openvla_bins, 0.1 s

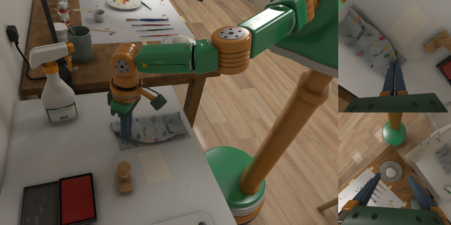R 115 -372 775, -11 70 71, -47 59 -66, 80. L -112 56 658, -12 71 70, -33 63 -70, 1. Camera 1291, 11 -70 -71

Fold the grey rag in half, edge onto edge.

128 128 128 128 128 128 255 128 121 124 129 127 129 0
